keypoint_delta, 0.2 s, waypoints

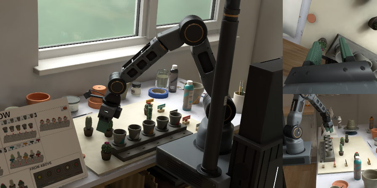R -98 714 1517, -24 97 5, 19 0 98, 46. Base. Camera 846, 2 35 94, 100 -7 0

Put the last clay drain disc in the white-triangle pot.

R487501502515498479474499481 B500500500
